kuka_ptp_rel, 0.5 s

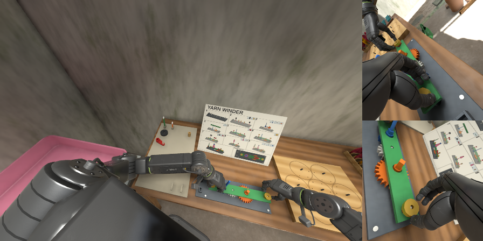R joints 41 63 -73 98 89 -35 -40, 448 -241 68, 0 0 -100, 48 88 0, 26, tips 12 20 105, 20 58 105, 5 58 105, -8 34 56, -18 33 50. L joints 21 28 -58 111 -135 62 160, 348 -15 66, 0 0 -100, -19 98 0, 25, tips 14 -20 105, 20 -58 105, 6 -58 105, -8 -34 55, -18 -33 50. Torso joints 808. Base. Camera 122 38 700, 61 34 -72, 49 -87 0

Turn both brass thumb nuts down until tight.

R: PTP_REL {A1 0.64, A2 -0.58, A3 1.87, A4 -6.08, A5 8.59, A6 -2.15, A7 -9.80}
R: GRIP(24.1)
L: PTP_REL {A1 -3.64, A2 2.68, A3 -1.01, A4 6.05, A5 -3.84, A6 -0.09, A7 3.37}
L: GRIP(24.5)
